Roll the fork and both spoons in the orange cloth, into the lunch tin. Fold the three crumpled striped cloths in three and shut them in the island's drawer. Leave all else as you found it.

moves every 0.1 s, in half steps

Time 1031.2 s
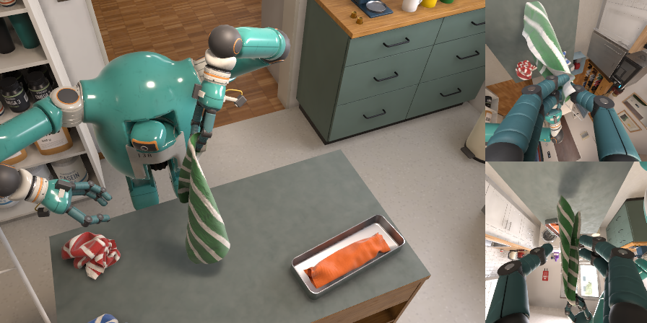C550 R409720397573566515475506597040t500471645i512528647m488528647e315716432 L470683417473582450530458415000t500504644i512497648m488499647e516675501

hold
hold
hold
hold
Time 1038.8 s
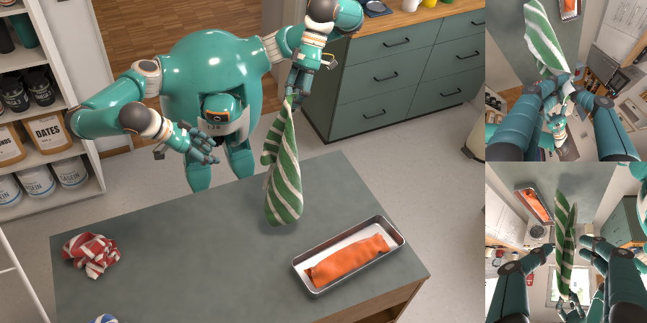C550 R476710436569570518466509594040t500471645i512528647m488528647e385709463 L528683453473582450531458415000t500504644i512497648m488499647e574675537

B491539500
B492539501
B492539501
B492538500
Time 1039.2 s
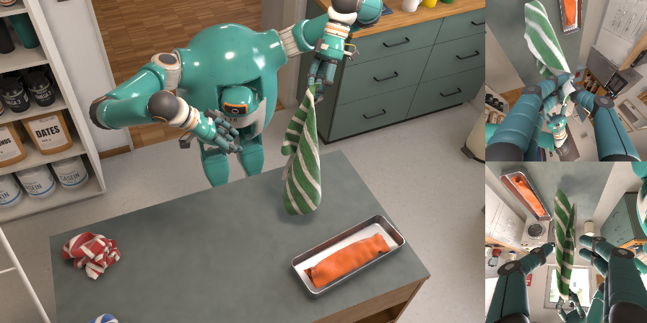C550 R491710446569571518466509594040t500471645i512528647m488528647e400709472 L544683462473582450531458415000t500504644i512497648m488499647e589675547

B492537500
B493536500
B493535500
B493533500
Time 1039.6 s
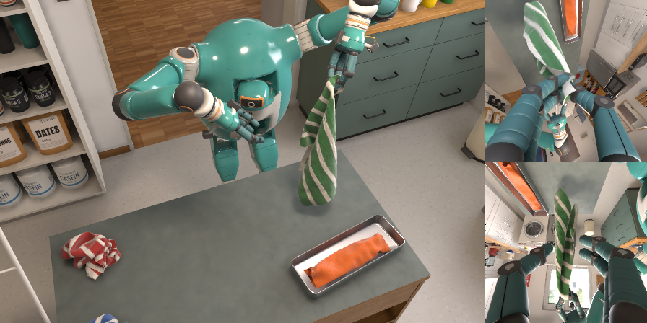C550 R505710454569571518466509594040t500471645i512528647m488528647e414709481 L558683471473582450531458415000t500504644i512497648m488499647e603675555

B493531501
B494530501
B494528500
B495526500
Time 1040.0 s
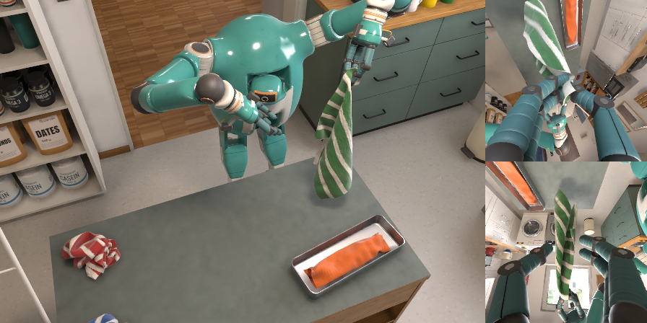C550 R517710461568571518466509594040t500471645i512528647m488528647e425709488 L569683478473582450531458415000t500504644i512497648m488499647e614675563

B495524500
B495522500
B496520500
B497518501
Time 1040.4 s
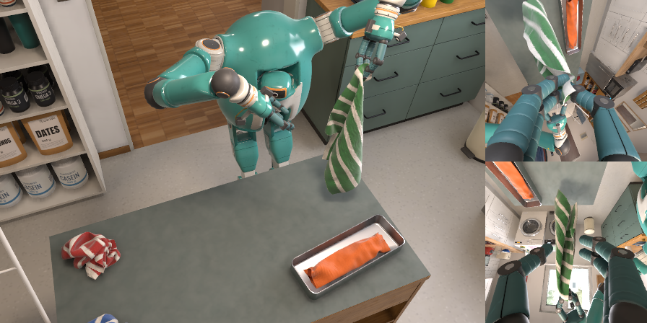C550 R525710467568571518466509594040t500471645i512528647m488528647e434709493 L578683483473582450531458415000t500504644i512497648m488499647e623675568

B497515501
B497512500
B498510500
B498508500
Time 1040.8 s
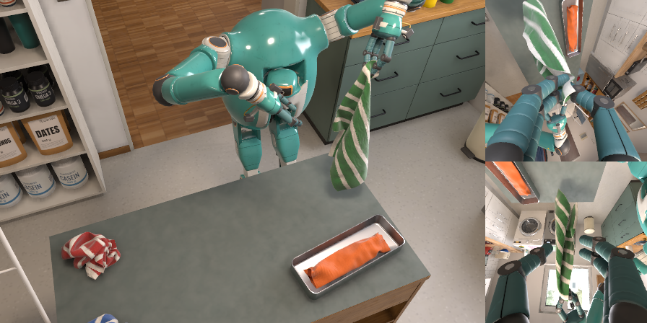C550 R531710470568571518466509594040t500471645i512528647m488528647e439709496 L583683486473582450531458415000t500504644i512497648m488499647e628675571

B499505500
hold
hold
hold
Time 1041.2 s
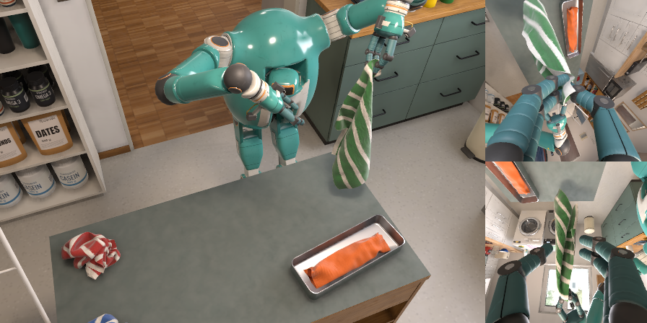C550 R532710470568571518466509594040t500471645i512528647m488528647e440709496 L584683487473582450531458415000t500504644i512497648m488499647e629675572

hold
hold
hold
hold
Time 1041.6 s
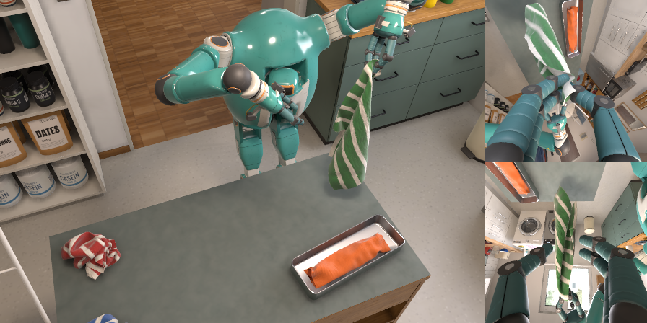C550 R532710470568571518466509594040t500471645i512528647m488528647e440709496 L584683487473582450531458415000t500504644i512497648m488499647e629675572

hold
hold
hold
hold
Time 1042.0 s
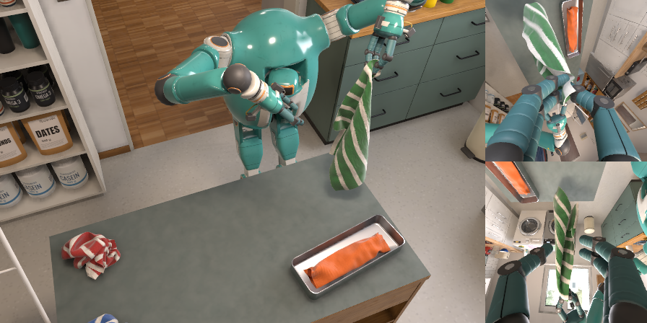C550 R532710470568571518466509594040t500471645i512528647m488528647e440709496 L584683487473582450531458415000t500504644i512497648m488499647e629675572

hold
hold
hold
hold
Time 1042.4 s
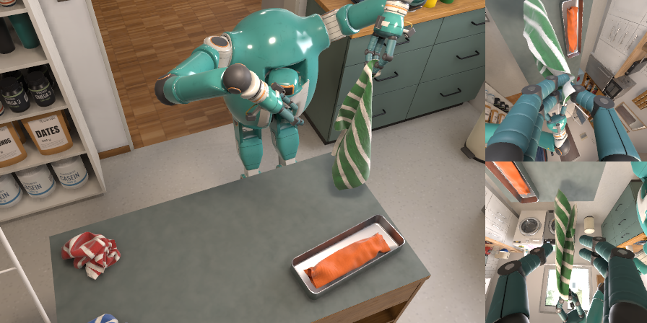C550 R532710470568571518466509594040t500471645i512528647m488528647e440709496 L584683487473582450531458415000t500504644i512497648m488499647e629675572

hold
hold
hold
hold
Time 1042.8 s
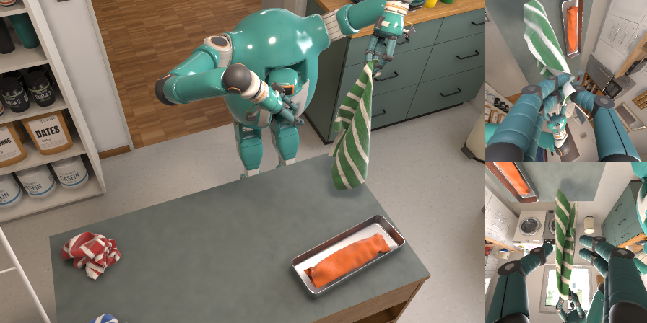C550 R532710470568571518466509594040t500471645i512528647m488528647e440709496 L584683487473582450531458415000t500504644i512497648m488499647e629675572

hold
hold
hold
hold
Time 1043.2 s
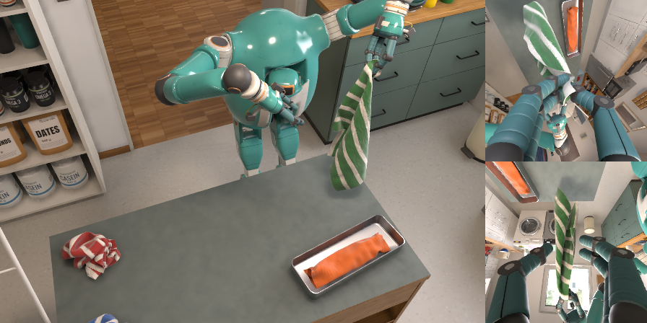C550 R532710470568571518466509594040t500471645i512528647m488528647e440709496 L584683487473582450531458415000t500504644i512497648m488499647e629675572

hold
hold
hold
hold
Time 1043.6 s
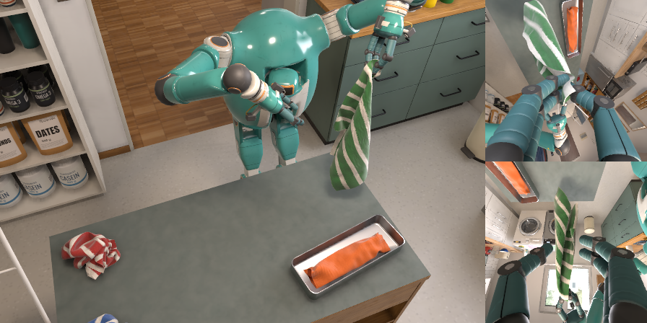C550 R532710470568571518466509594040t500471645i512528647m488528647e440709496 L584683487473582450531458415000t500504644i512497648m488499647e629675572

hold
hold
hold
hold
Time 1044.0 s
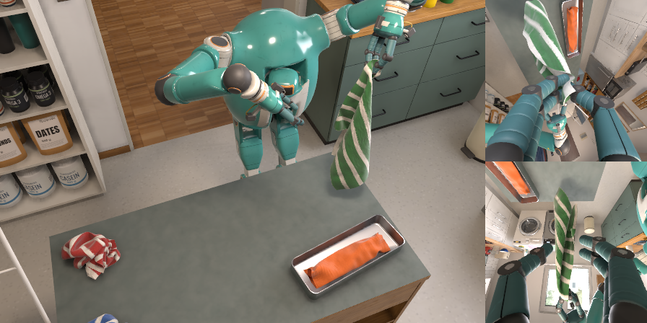C550 R532710470568571518466509594040t500471645i512528647m488528647e440709496 L584683487473582450531458415000t500504644i512497648m488499647e629675572

hold
hold
hold
hold
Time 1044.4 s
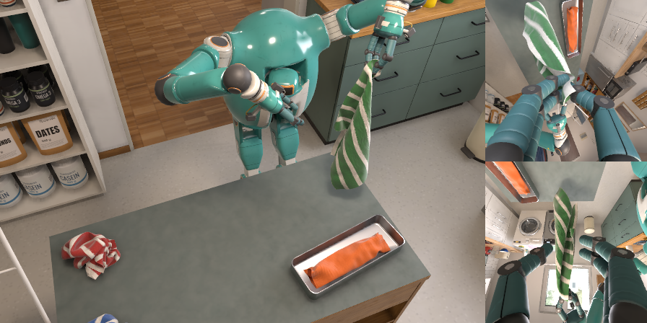C550 R532710470568571518466509594040t500471645i512528647m488528647e440709496 L584683487473582450531458415000t500504644i512497648m488499647e629675572

hold
hold
hold
hold
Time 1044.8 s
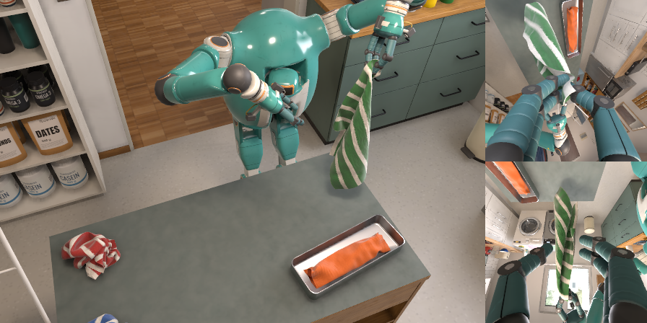C550 R532710470568571518466509594040t500471645i512528647m488528647e440709496 L584683487473582450531458415000t500504644i512497648m488499647e629675572

hold
hold
hold
hold
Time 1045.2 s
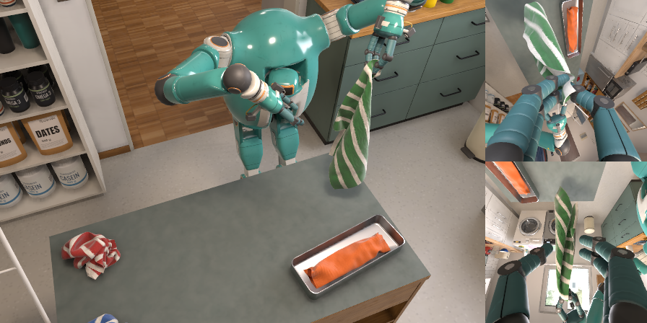C550 R532710470568571518466509594040t500471645i512528647m488528647e440709496 L584683487473582450531458415000t500504644i512497648m488499647e629675572

hold
hold
hold
R505518503506500489500
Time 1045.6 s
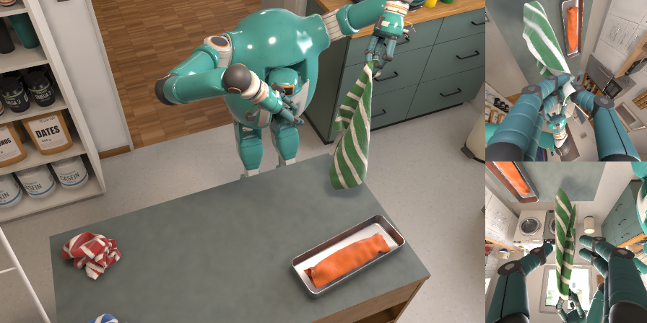C550 R532710470568571518466509594040t500471645i512528647m488528647e440709496 L584683487473582450531458415000t500504644i512497648m488499647e629675572

R507534507514500477500
R508540509517500474500
R510538510517500472500
R515538513517500472500
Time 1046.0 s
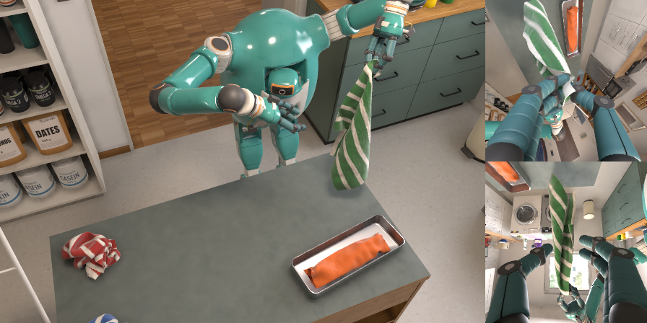C550 R534718472580554526467504594040t500471645i512528647m488528647e434720497 L584683487473582450531458415000t500504644i512497648m488499647e629675572

R515536513515498473500
R517534513515498473500
R517534513513500473500
R519534515511500473500
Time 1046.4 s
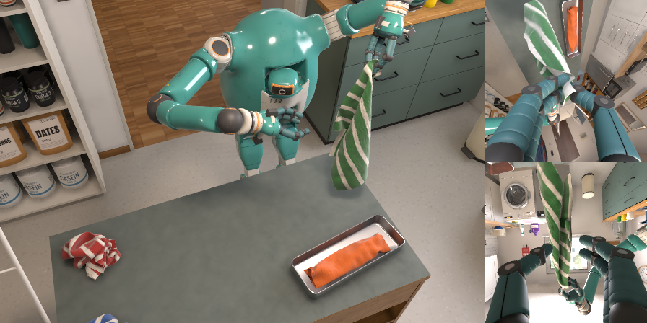C550 R538725476589534531467500594040t500471645i512528647m488528647e430732499 L584683487473582450531458415000t500504644i512497648m488499647e629675572

R520534517511500473500
R522532518509500474500
R524530520509500472500
R527530521511500471500
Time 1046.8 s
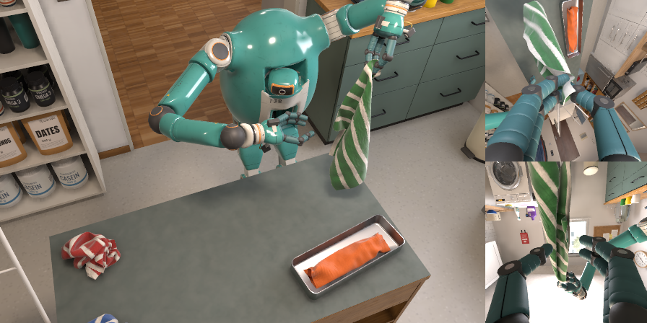C550 R543731480593513533466500594040t500471645i512528647m488528647e429746501 L584683487473582450531458415000t500504644i512497648m488499647e629675572

R526528517509500474500
R516516511505500485500
hold
hold
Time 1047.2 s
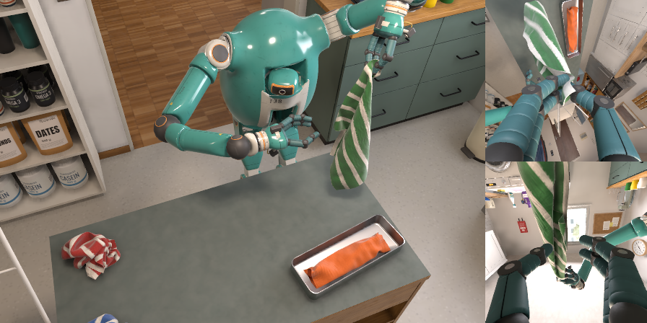C550 R546735482594500534466500594040t500471645i512528647m488528647e431756502 L584683487473582450531458415000t500504644i512497648m488499647e629675572

hold
hold
hold
hold
R517500505t500505500i500495500m500495500
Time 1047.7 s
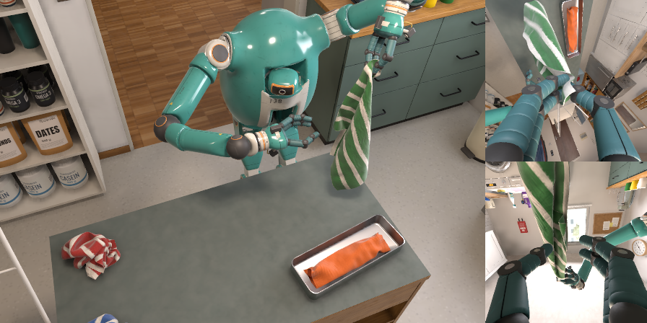C550 R548735483594500534466500594038t500472645i512527647m488527647e432756502 L584683487473582450531458415000t500504644i512497648m488499647e629675572

R534500510
R541500512i500495500m500495500
R541502514t500501500i500499500m500499500
R541500512t500507498i500494498m500494498
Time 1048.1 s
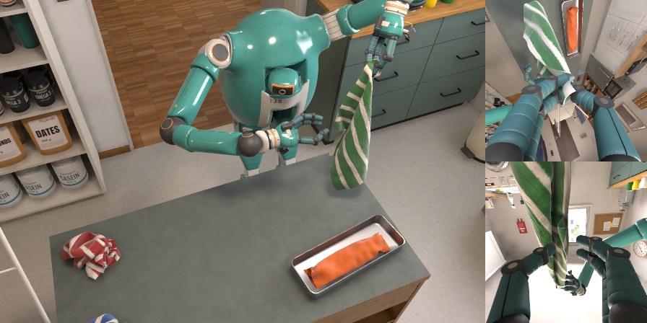C550 R556735485594500534466500594030t500476645i512523647m488523647e436756500 L584683487473582450531458415000t500504644i512497648m488499647e629675572

R539500513t500502500i500498500m500498500
R539502513t500508498i500493498m500493498
R541502512t500498501i500501501m500501501
R541500512t500498501
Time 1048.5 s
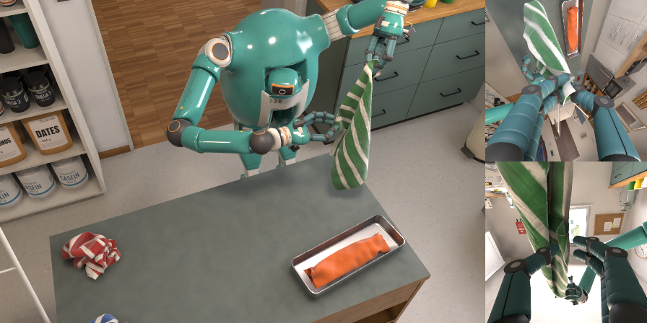C550 R565735488594500534466500594022t500480644i512519646m488519646e442756497 L584683487473582450531458415000t500504644i512497648m488499647e629675572

R537500511
R522502506
hold
R500500500
hold
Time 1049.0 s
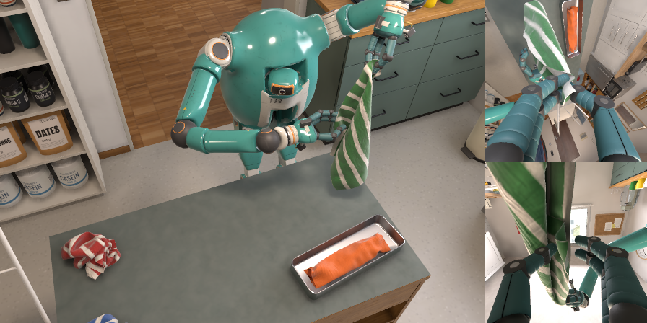C550 R569735489594500534466500594026t500478645i512521647m488521647e446756496 L584683487473582450531458415000t500504644i512497648m488499647e629675572

Rt500504500i500496500m500496500
Rt500505500i500495500m500495500
Rt500505500i500495500m500495500
Rt500505500i500495500m500495500
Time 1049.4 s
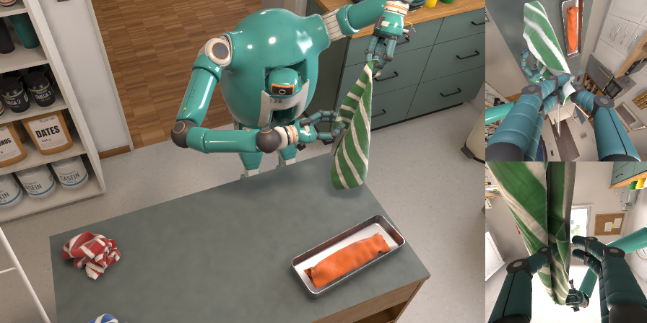C550 R569735489594500534466500594017t500483645i512516647m488516647e446756496 L584683487473582450531458415000t500504644i512497648m488499647e629675572

Rt500505500i500495500m500495500
Rt500505500i500495500m500495500
Rt500505500i500495500m500495500
Rt500505500i500495500m500495500
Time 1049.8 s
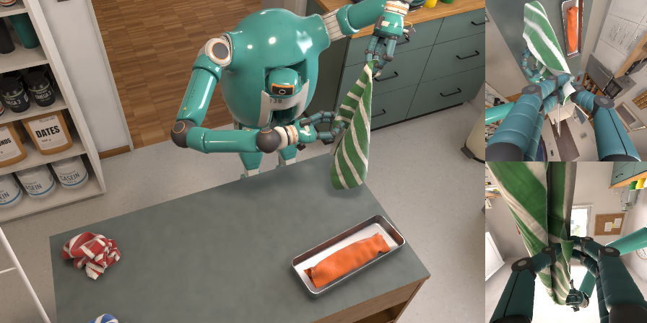C550 R569735489594500534466500594005t500489645i512511647m488511647e446756496 L584683487473582450531458415000t500504644i512497648m488499647e629675572

Rt500505500i500495500m500494500
Rt500505500i500494500m500494500
Rt500505500i500494500m500494500
Rt500505500i500494500m500494500
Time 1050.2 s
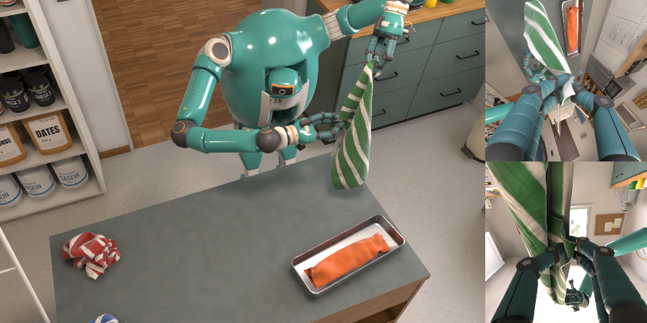C550 R569735489594500534466500594000t500492646i512506648m488506648e446756496 L584683487473582450531458415000t500504644i512497648m488499647e629675572

Rt500506499i500494499m500494499
Rt500508497i500493497m500493497
Rt500518490i500485492m500484492
Rt500527484i500478488m500477488
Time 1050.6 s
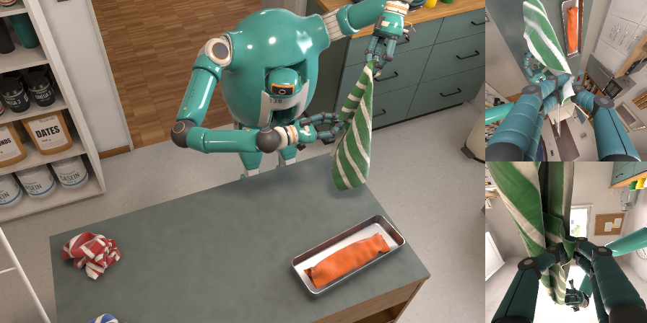C550 R569735489594500534466500594000t500494646i512504647m488505648e446756496 L584683487473582450531458415000t500504644i512497648m488499647e629675572

Rt500529482i500477487m500476486
Rt500528483m500477487
Rt500527483
hold
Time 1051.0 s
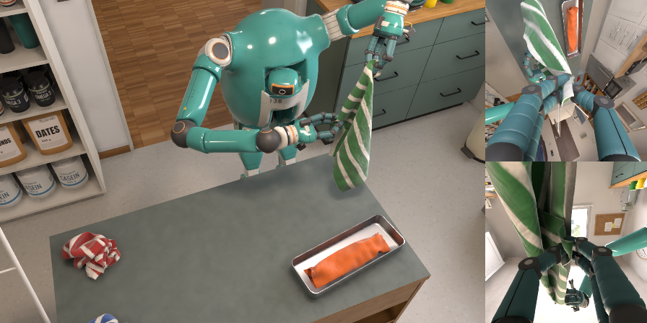C550 R569735489594500534466500594000t500495646i512504647m488504647e446756496 L584683487473582450531458415000t500504644i512497648m488499647e629675572

hold
hold
hold
hold
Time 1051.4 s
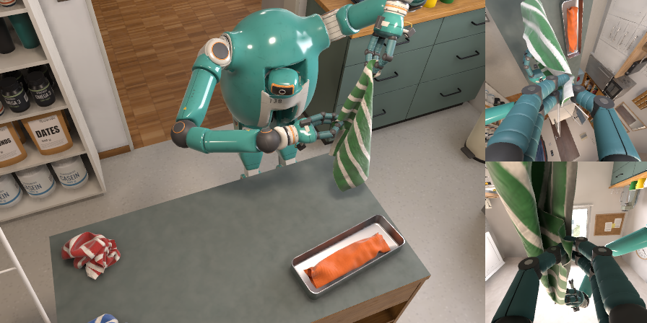C550 R569735489594500534466500594000t500495646i512504647m488504647e446756496 L584683487473582450531458415000t500504644i512497648m488499647e629675572

hold
hold
hold
hold
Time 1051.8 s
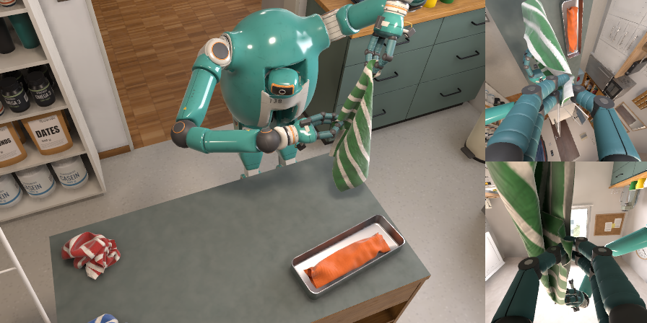C550 R569735489594500534466500594000t500495646i512504647m488504647e446756496 L584683487473582450531458415000t500504644i512497648m488499647e629675572

hold
hold
hold
hold
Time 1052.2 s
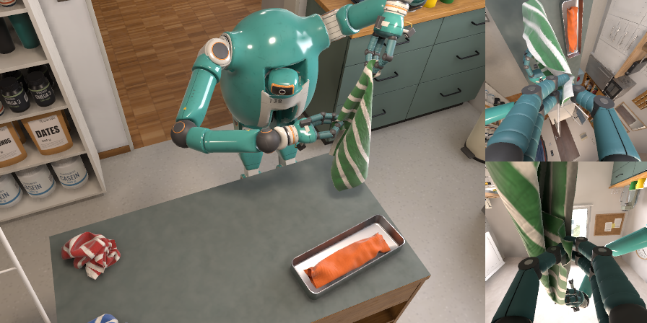C550 R569735489594500534466500594000t500495646i512504647m488504647e446756496 L584683487473582450531458415000t500504644i512497648m488499647e629675572

hold
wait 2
R484494493492502512500 L504508499502500500500
R468488484486502523500 L510516498504500497500
R464484481483502530500 L512520500506498497500
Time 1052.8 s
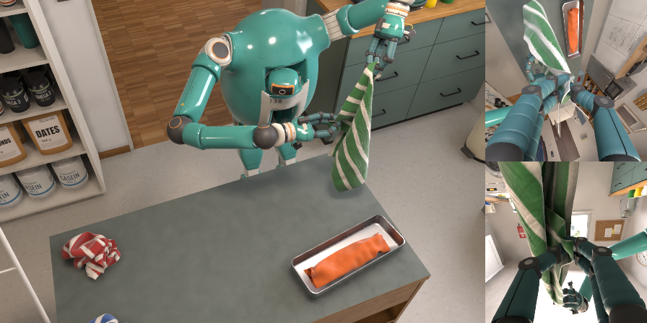C550 R565734488594510533467502594000t500496645i512504647m488503647e443749495 L585684487474583451531459414000t500504644i512497648m488499647e630676572

R466484480483502530500 L510520500506498497500
R468480480483500530500 L512520498
R470480481483500530500 L512518498504500497500
R472478481481502530500 L510518498506498497500
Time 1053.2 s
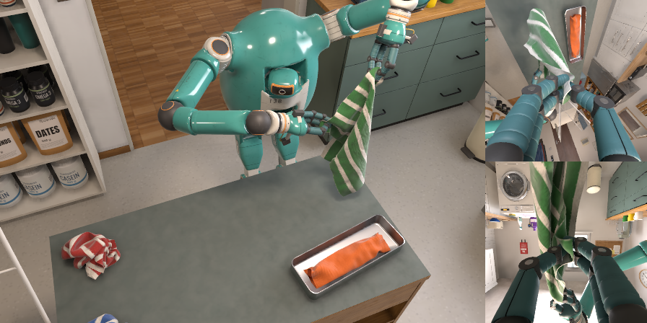C550 R558731483590534529467507594000t500496645i512503646m488502646e439732494 L587689487476585453531461413000t500504644i512497648m488499647e631677571

R472478481481504528500 L507516497506498497500
R472472481481504528500 L507516497
R473470479481506528500 L507516497504498497500
R475468478479506529500 L508516498504498497500
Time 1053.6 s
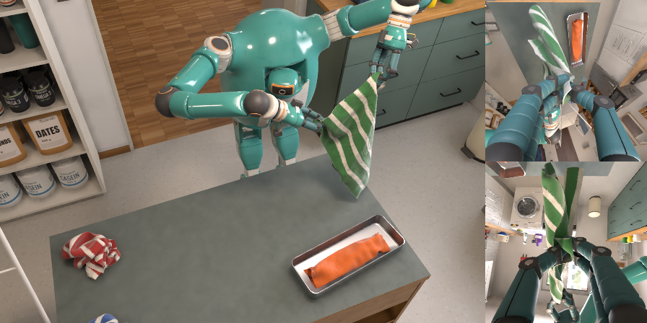C550 R552726478581555519468514594000t500496645i512502646m488502647e439719495 L589692486478587456531463412000t500504644i512497648m488499647e631678571

R476466480479504529500 L506516499504498497500
R480464479481506526500 L506516497503498495500
R482464479481506526500 L505516495503498495500
R484464483481506528500 L505516495504500497500
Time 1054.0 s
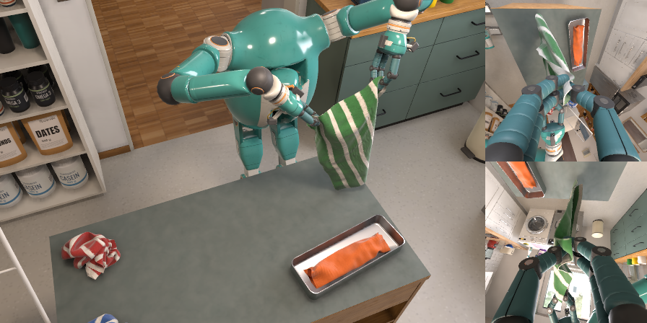C550 R546719473569572506469522592000t500496645i512502646m488502647e443707496 L590696485481588458532465412000t500504644i512497648m488499647e631679570

R489464484481506528500 L505514495503498495500
R493464483481506528500i500480489 L505514495503498493500
R493466483481508528500 L503512495503498493500
R493464483481510528500 L503514495503496493500
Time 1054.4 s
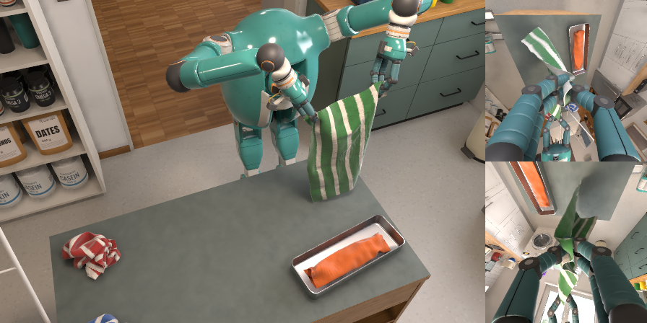C550 R544711469552585492468528590000t500496645i512502646m488502647e451696497 L592699484485590460531466411000t500504644i512497648m488499647e630679568

R495464485483510528500 L503514495502496491500
R499462486483510528500 L503514493502498491500
R502466487485510525500 L503512493503498493500
R500478492489506516500 L503508495501498496500
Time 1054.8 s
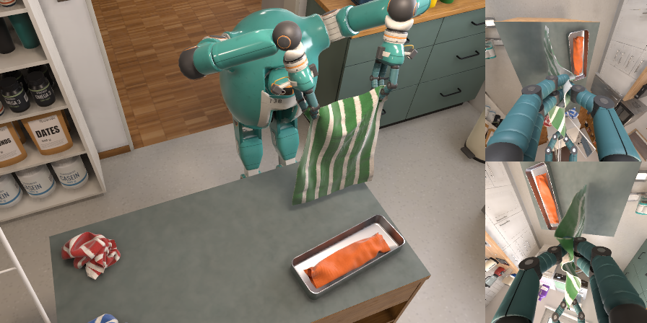C550 R543703466533592478469533589000t500496645i512502646m488502647e462687500 L592702483491592461531466411000t500504644i512497648m488499647e628679567

hold
hold
R500500500
hold
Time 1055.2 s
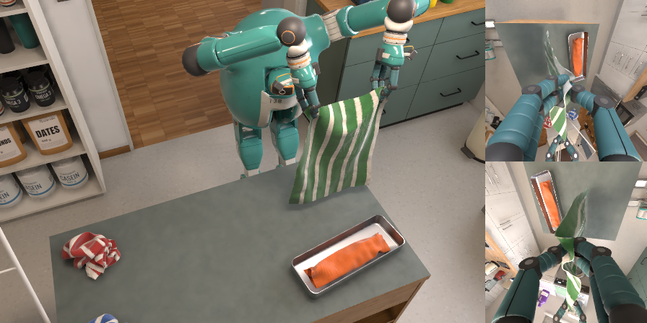C550 R543702465531592475469534589000t500496645i512502646m488502647e463686501 L592702483491592461531465412000t500504644i512497648m488499647e628679567

hold
hold
hold
hold
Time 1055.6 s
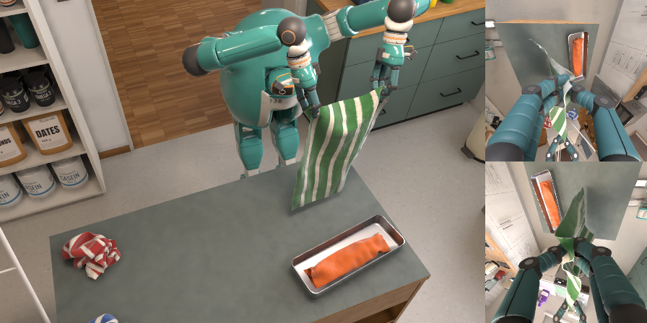C550 R543702465531592475469534589000t500496645i512502646m488502647e463686501 L593702483491592461531465412000t500504644i512497648m488499647e628679567

hold
hold
hold
hold
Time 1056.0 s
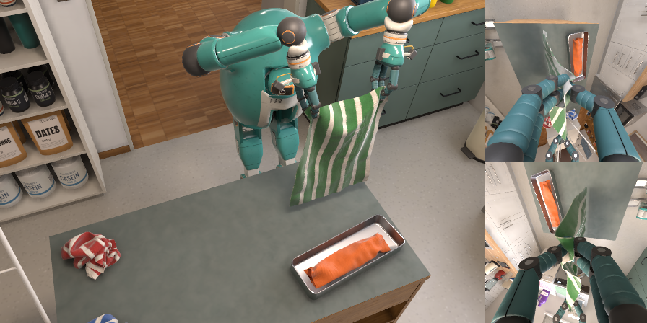C550 R543702465531592475469534589000t500496645i512502646m488502647e463686501 L593702483491592461532465412000t500504644i512497648m488499647e628679567

hold
hold
hold
hold
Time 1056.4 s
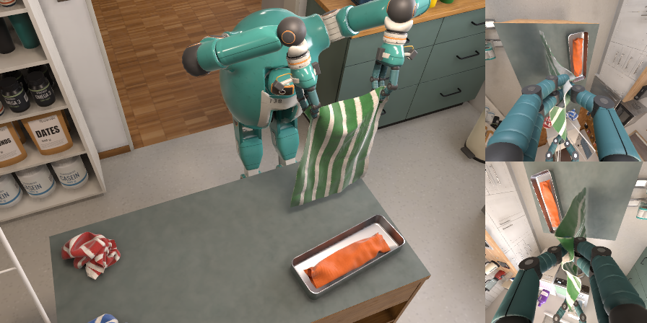C550 R543702465531592475469534589000t500496645i512502646m488502647e463686501 L593702483491592461532465412000t500504644i512497648m488499647e628679567

hold
hold
hold
hold
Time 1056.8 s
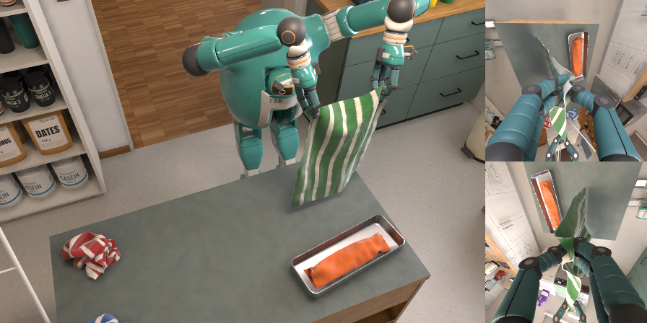C550 R543702465531592475469534589000t500496645i512502646m488502647e463686501 L593702483491592461532465412000t500504644i512497648m488499647e628679567

hold
hold
hold
hold
